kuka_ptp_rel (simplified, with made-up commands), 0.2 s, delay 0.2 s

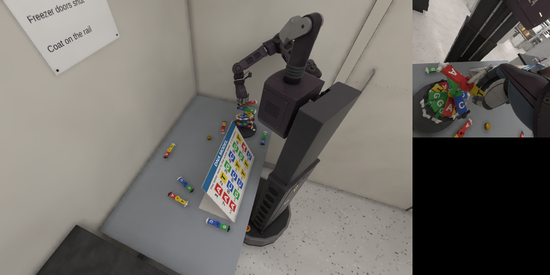R joints 99 36 -122 107 130 -66 -104, 349 -89 994, 0 0 -100, -90 43 0, 14, tips 12 26 104, 19 52 105, 5 53 105, -8 36 47, -18 35 42. Torso joints 756. Base. Camera -265 618 1752, 54 -37 -76, -61 -79 -5

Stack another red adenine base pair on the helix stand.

PTP_REL {A1 -1.39, A2 -0.23, A3 -0.10, A4 -0.77, A5 -0.85, A6 0.53, A7 -0.42}
GRIP(0.4)
